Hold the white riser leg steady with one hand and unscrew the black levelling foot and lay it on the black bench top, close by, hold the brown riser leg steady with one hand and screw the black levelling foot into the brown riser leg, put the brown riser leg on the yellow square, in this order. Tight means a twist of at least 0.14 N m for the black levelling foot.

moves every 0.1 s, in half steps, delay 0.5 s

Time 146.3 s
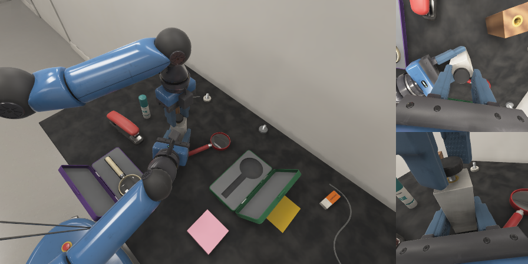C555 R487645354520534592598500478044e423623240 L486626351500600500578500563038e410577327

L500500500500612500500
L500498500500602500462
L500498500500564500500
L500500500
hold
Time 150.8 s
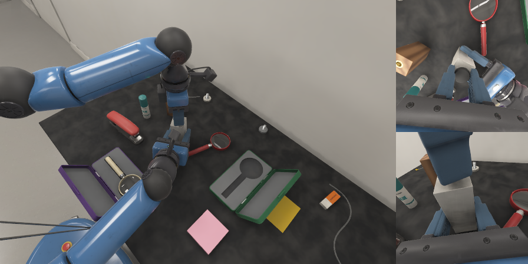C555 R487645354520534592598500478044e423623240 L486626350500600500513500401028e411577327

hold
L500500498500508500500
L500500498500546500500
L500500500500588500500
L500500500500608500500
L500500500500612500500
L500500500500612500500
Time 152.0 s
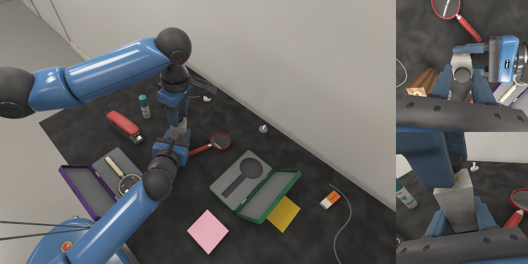C555 R487645354520534592598500478044e423623240 L486626351500600500440500420038e411577327

L500500500500610500500
L500500500500610502500
L500500500500612502500
L502498500500612500500
L500498500500610500500
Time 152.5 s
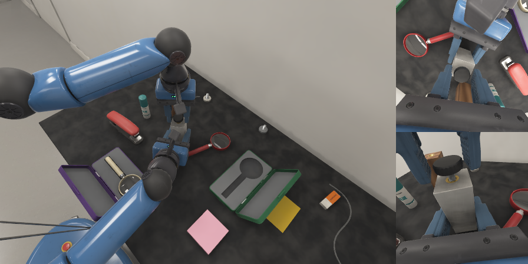C555 R487645354520534592598500478044e423623240 L486626351500600500401500513038e410577327

L500500500500610500500
L500500500500612500500
L500500500500612500500
L500500500500612500500
L500500500500610500500
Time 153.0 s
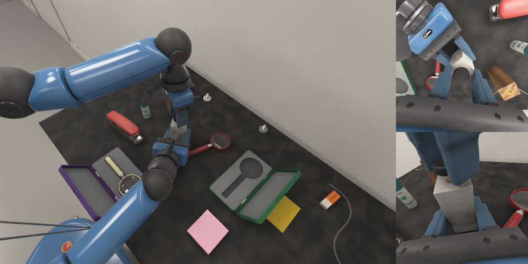C555 R487645354520534592598500478044e423623240 L486626351500600500463500593038e411577327

L500500500500610500500
L500500500500612500500
L500500500500612500500
L502498500500612500500
L502498500500612500500
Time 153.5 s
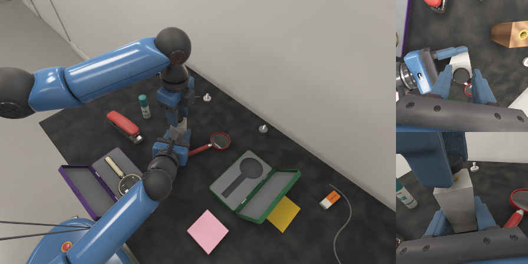C555 R487645354520534592598500478044e423623240 L486626351500600500563500578038e410577327

L500500500500610500500
L500500500500610500500
L500500500500604500462
L500500500500564500500
L500500498500522500500
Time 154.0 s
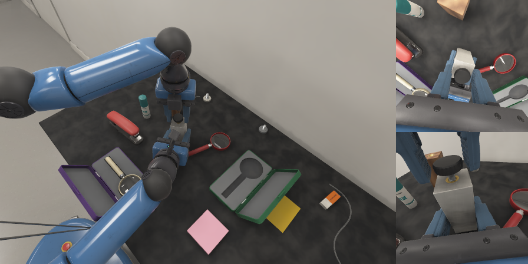C555 R487645354520534592598500478044e423623240 L486626351500600500598500483038e411577327

hold
L500500500
hold
L500500502500492500500
L500500502500452500500
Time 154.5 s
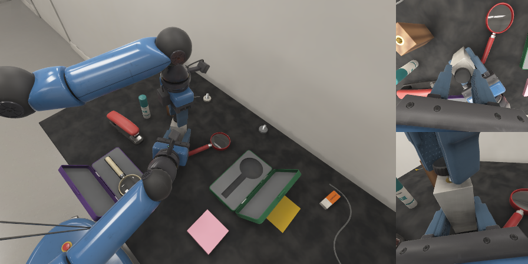C555 R487645354520534592598500478044e423623240 L486626351500600500547500412038e411577327

L500500502500410500500
L500500502500392500500
L500500502502390500500
L500500502502388500500
L500500502500388500500
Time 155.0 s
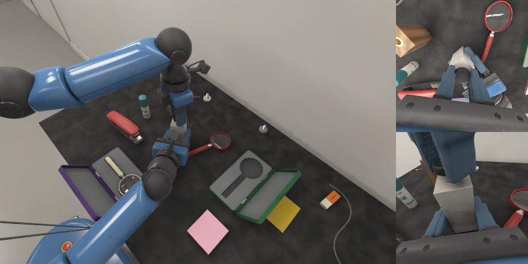C555 R487645354520534592598500478044e423623240 L486626350500600500548500412028e411577327

L500500502500388500500
L500500502502388500500
L500500502502388500500
L500500502500388500500
L500500502500390500500
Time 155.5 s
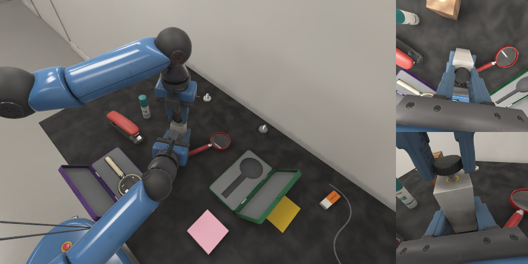C555 R487645354520534592598500478044e423623240 L486626350500600500599500489028e411577327

L500500502500390500500
L500500502500388500500
L500500502500388500500
L500500502500388502500
L500500502500388502500
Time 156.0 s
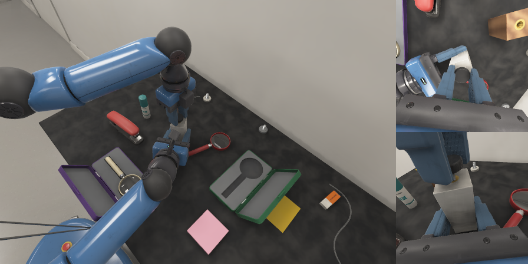C555 R487645354520534592598500478044e423623240 L486626350500600500558500582028e410577327

L500500500500388500500
L500500500502388500500
L500500502500388500500
L500500502500388500500
L500500502500388500500
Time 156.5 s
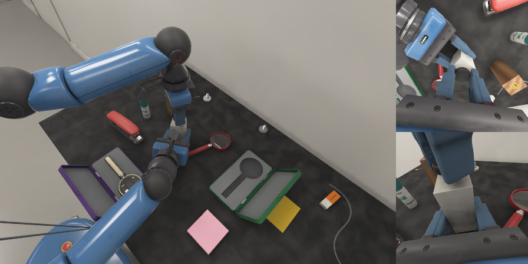C555 R487645354520534592598500478044e423623240 L486626351500600500458500591028e411577327

L500500502500390500500
L500500502500390500500
L500500502500388500500
L500500502500388500500
L500500500500388500500
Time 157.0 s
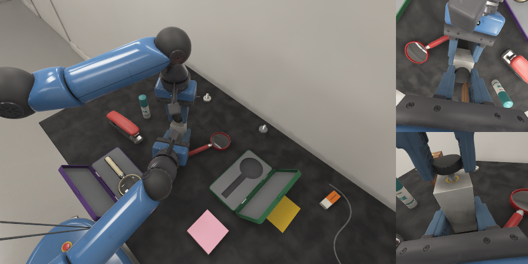C555 R487645354520534592598500478044e423623240 L486625350500600500400500507028e411577327

L500500500500388500500
L500500502500398500500
L500500502500436500500
hold
hold
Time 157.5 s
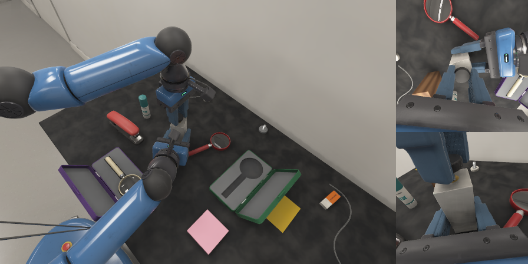C555 R487645354520534592598500478044e423623240 L486625351500600500445500416028e411577327

hold
L500500502500500500514
L500500502500500500510
hold
hold
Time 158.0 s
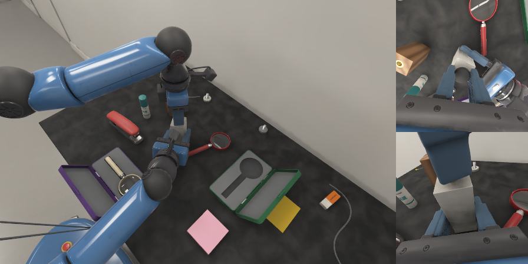C555 R487645354520534592598500478044e423623240 L486625350500600500513500401028e411577327

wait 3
L500500500
L500500498500526500500
L500500498500572500500
L500500500500602500500
L500500500500610500500
L500500500500610500500
L500500500500610500500
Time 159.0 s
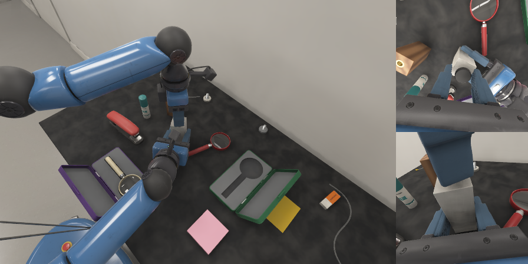C555 R487645354520534592598500478044e423623240 L486625351500600500514500401038e411577327

L502500500500612500500
L502498500500612500500
L500498500500612500500
L500500500500610500500
L500500500500610500500
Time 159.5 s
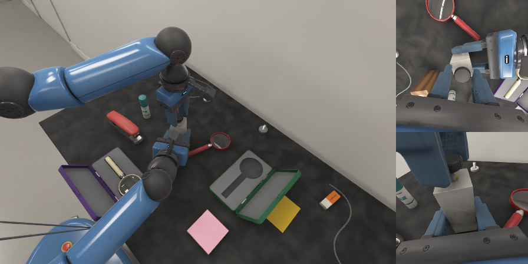C555 R487645354520534592598500478044e423623240 L486625351500600500432500426038e411577327

L500500500500612500500
L500500500500612500500
L500500500500610502500
L500500500500610502500
L500500500500612500500
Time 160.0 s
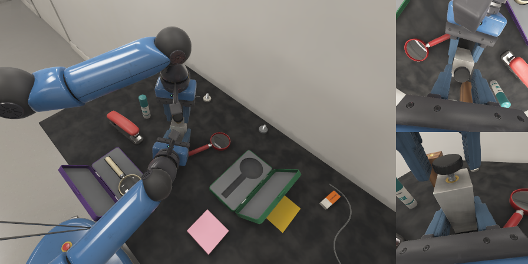C555 R487645354520534592598500478044e423623240 L486625351500600500403500523038e411577327

L500500500500612500500
L500500500500612500500
L500500500500610500500
L500500500500610500500
L500500500500612500500
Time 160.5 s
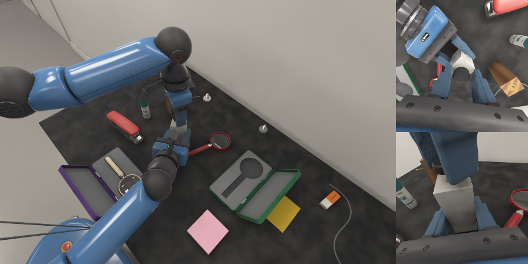C555 R487645354520534592598500478044e423623240 L486625351500600500473500596038e411577327

L500498500500612500500
L500498500500610500500
L502500500500612500500
L502500500500612500500
L500500500500610500500
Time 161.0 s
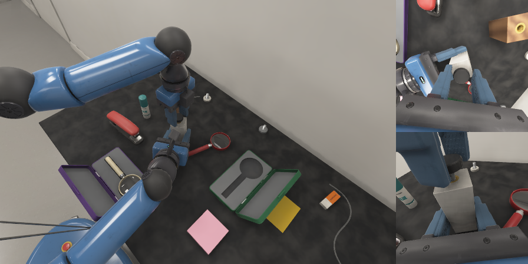C555 R487645354520534592598500478044e423623240 L486625351500600500571500571038e410577327

L500500500500610500500
L500500500500612500500
L500500500500586500462
L500500500500540500500
L500500500500510500500
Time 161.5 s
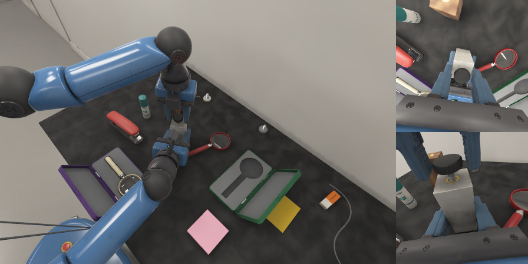C555 R487645354520534592598500478044e423623240 L486625351500600500596500472038e411577327

hold
hold
hold
L500498502500474500500
L500498500500430500500
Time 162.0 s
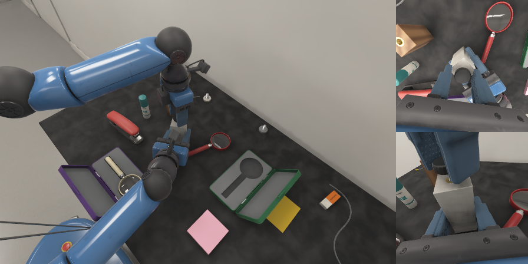C555 R487645354520534592598500478044e423623240 L486625351500600500546500411036e411577327

L500498500500398500500
L500496500500390500500
L500496500500388500500
L500496500500388500500
L500494500500390500500
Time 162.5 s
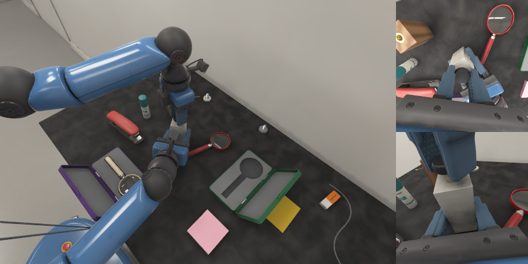C555 R487645354520534592598500478044e423623240 L486625351500600500559500419028e411577327

L500494500500390500500
L500494500500388500500
L500494500500388500500
L500494500500388500500
L500494500500388500500
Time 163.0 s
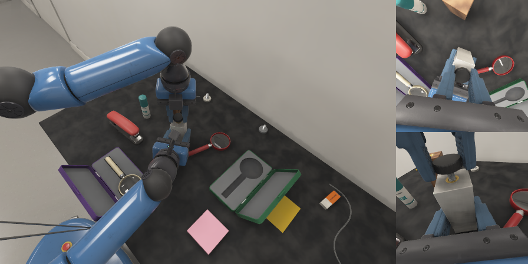C555 R487645354520534592598500479044e423623240 L486625351500600500599500510028e411577327

L500494500500388500500
L500494502500390500500
L500494502500390500500
L500494502500388500500
L498494500500388500500
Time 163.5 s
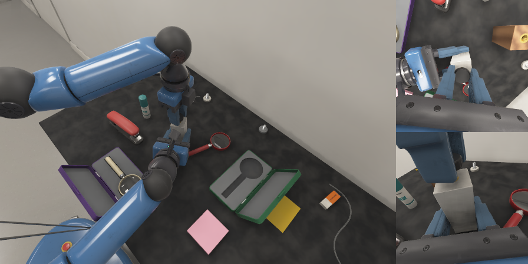C555 R487645354520534592598500478044e423623240 L486625350500600500539500592028e411577327

L498494500500388500500
L500494500500388500500
L500494500500388502500
L500494502500390500500
L500494502500390500500
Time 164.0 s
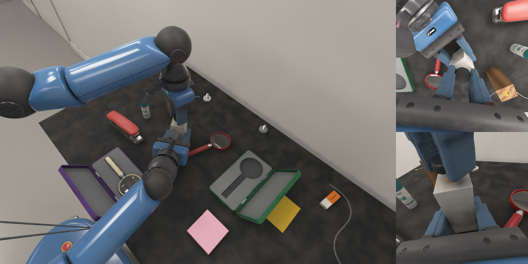C555 R487645355520534592598500478044e423623240 L486625351500600500439500580028e411577327

L498494502500388500500
L498494500500388500500
L498494500500388500500
L498494500500388500500
L500494500500388500500
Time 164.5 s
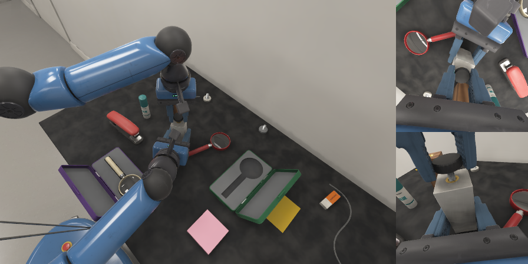C555 R487645354520534592598500479044e423623240 L486625351500600500401500486028e411577327

L500494500500390502500
L500494500500414500500
L498494500500458500500
hold
hold
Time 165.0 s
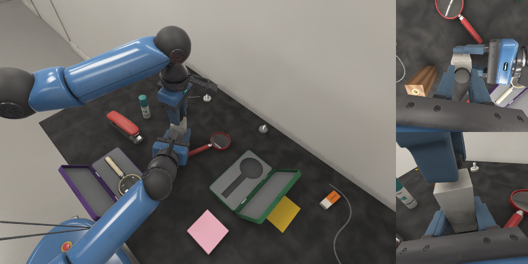C555 R487645354520534592598499479044e423623240 L486625351500600500464500407028e410577327

L500496500500500500515
L500496500500500500510
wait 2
L498494500
hold
L498502500500508500500
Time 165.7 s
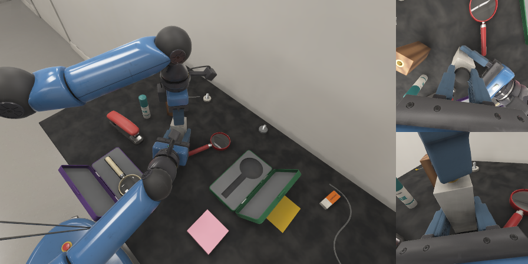C555 R487645354520534592598500479044e423623240 L486625351500600500514500401028e411577327

L500502500500548500500
L500502500500590500500
L500502500500608500500
L500500500500610500500
L500500500500612500500
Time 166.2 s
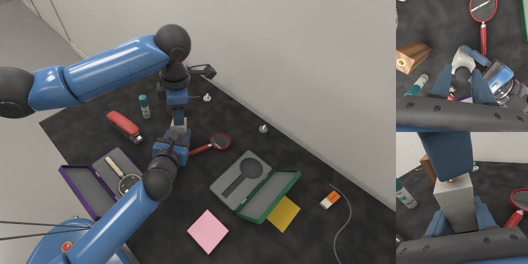C555 R487645354520534592598500478044e423623240 L486624351500600500513500401038e411577327

L500500500500612500500
L500500500500612500500
L500500500500612500500
L500500500500610500500
L500500500500610500500
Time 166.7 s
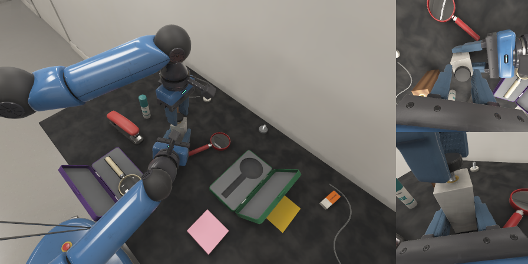C555 R487645354520534592598500478044e423623240 L486624351500600500432500426038e410577327

L500500500500612500500
L500500500500612500500
L500500500502610500500
L500500500502610500500
L500500498500612500500
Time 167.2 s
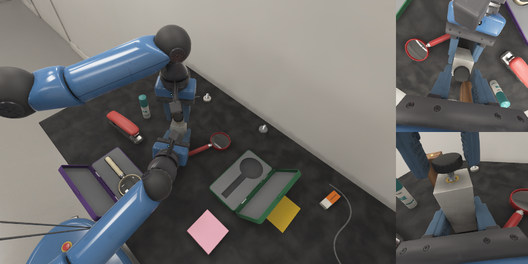C555 R487645354520534592598500478044e423623240 L486625351500600500403500523038e411577327

L500500500500612500500
L500500500500610500500
L500502500500610502500
L500500500500612500500
L500500500500612500500
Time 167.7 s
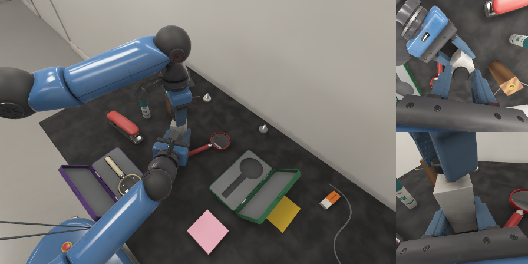C555 R487645354520534592598500478044e423623240 L486625351500600500473500596038e410577327

L500500500500610500500
L502500500500612500500
L502500500500612500500
L500500500500610500500
L500500500500610498500
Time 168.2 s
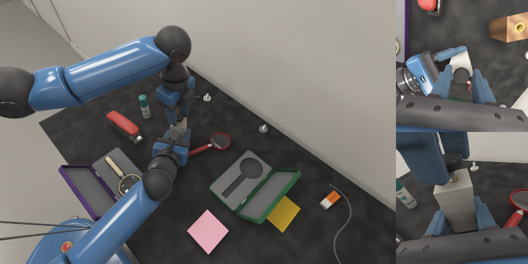C555 R487645354520534592598500478044e423623240 L486625351500600500571500570038e411577327

L500500500500612498500
L500500500500612500500
L500500500500604500462
L500500500500564500500
L500500500500522500500
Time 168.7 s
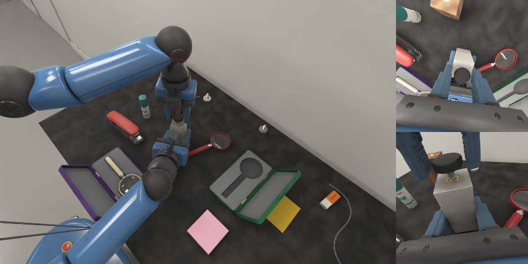C555 R487645354520534592598500478044e423623240 L486625351500600500596500473038e411577327

hold
hold
hold
L500498502500492500500
L500498502502452500500
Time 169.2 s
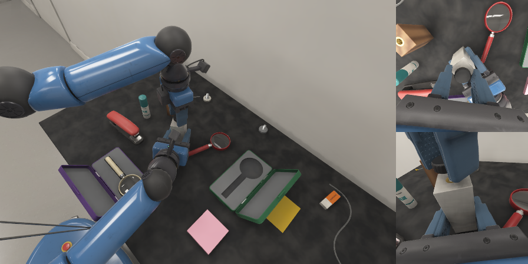C555 R487645354520534592598500478044e423623240 L486625350500600500546500411031e411577327

L500498502502410500500
L500496502500392500500
L500496502500388500500
L500496502502388500500
L500494500502390500500
L500494500500390500500
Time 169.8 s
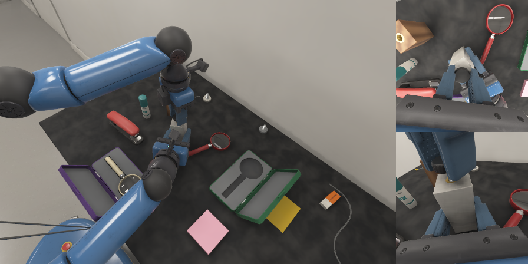C555 R487645354520534592598500478044e423623240 L486625350500600500559500419028e411577327

L500494500500388500500
L500494500500388500500
L500494500500388500500
L500494500500388500500
L500494500500390500500
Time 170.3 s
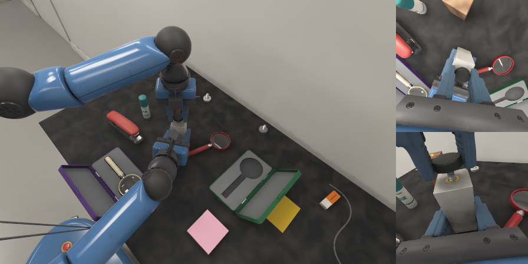C555 R487645354520534592598500479044e423623240 L486625351500600500599500510028e410577327

L500494500500388500500
L498494500500388500500
L498494500500388500500
L500494500500390500500
L500494502500388500500
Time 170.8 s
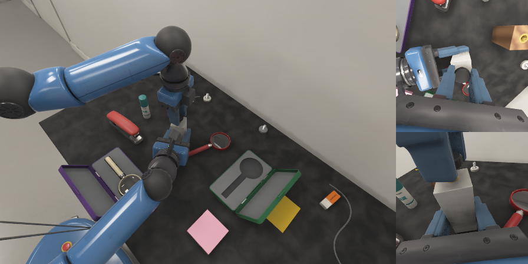C555 R487645354520534592598500478044e423623240 L486625351500600500539500592028e410577327

L500494502500388500500
L500494500500390500500
L498494500500388500500
L498494500500388500500
L498494500500388500500
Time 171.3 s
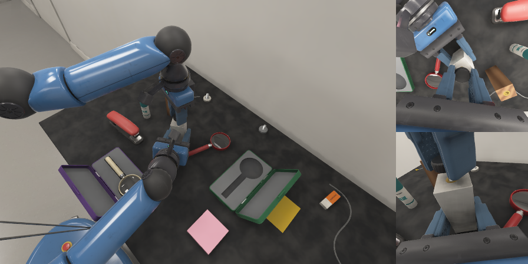C555 R487645354520534592598500478044e423623240 L486625350500600500439500580028e411577327

L500494500500390500500
L500494500500390500500
L500494500500388500500
L500494500500388500500
L498494500500388500500
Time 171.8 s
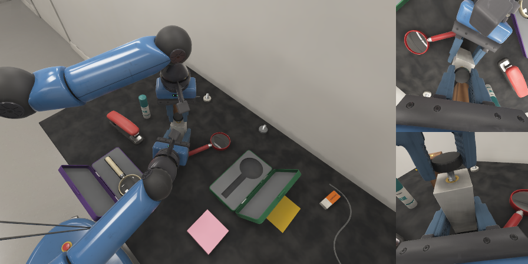C555 R487645354520534592598500479044e423623240 L486625351500600500401500485028e411577327

L498494500500396500500
L500494500500436500500
L500496500500478500500
hold
hold
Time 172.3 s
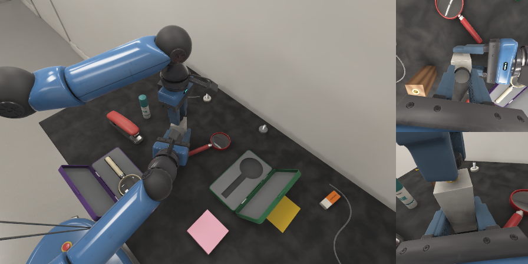C555 R487645354520534592598500478044e423623240 L486625351500600500464500407028e411577327

L498494500500500500515
L498494500500500500510
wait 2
L500496500
hold
L500502500500508500500
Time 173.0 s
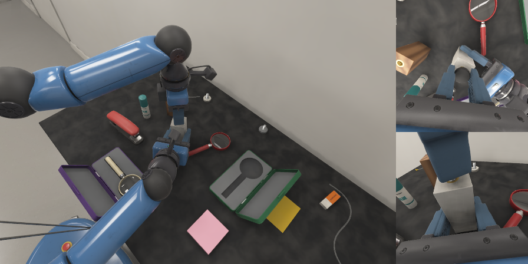C555 R487645354520534592598500478044e423623240 L486625351500600500513500401028e411577327

L500502500500548500500
L500502500500588500500
L500500500500606500500
L500500500500610500500
L500500500500612500500
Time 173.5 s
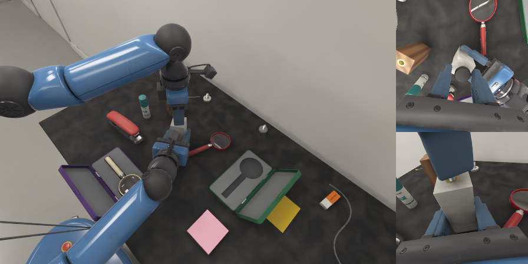C555 R487645354520534592598500478044e423623240 L486624351500600500513500401038e411577327

L500500500500612500500
L500500500500612500500
L500500500500612500500
L500500500500612500500
L500500500500610500500
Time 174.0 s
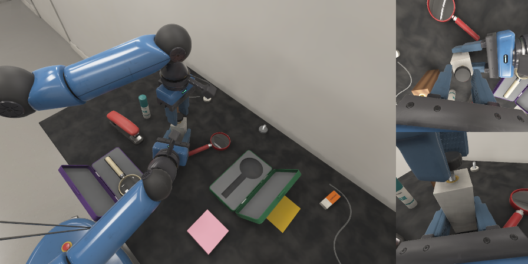C555 R487645354520534592598500478044e423623240 L486624351500600500432500426038e411577327

L500500500500610500500
L500500500500612500500
L500500500500612500500
L500500500500612500500
L500500500500610500500
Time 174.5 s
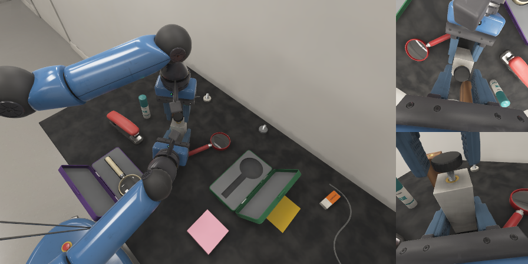C555 R487645354520534592598500478044e423623240 L486624351500600500403500524038e411577327

L500500500500610500500
L500500500500612500500
L500500500500612500500
L500500500500610500500
L500500500500610500500
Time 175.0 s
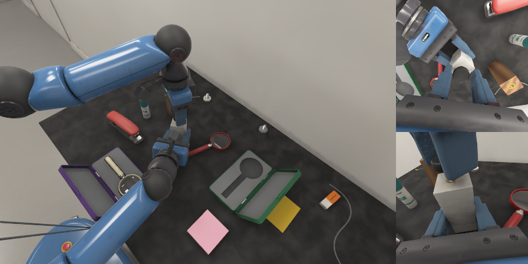C555 R487645354520534592598500478044e423623240 L486624351500600500473500596038e411577327

L500500500500612500500
L500500500500612500500
L502500500500610500500
L502500500500610500500
L500500500500612498500
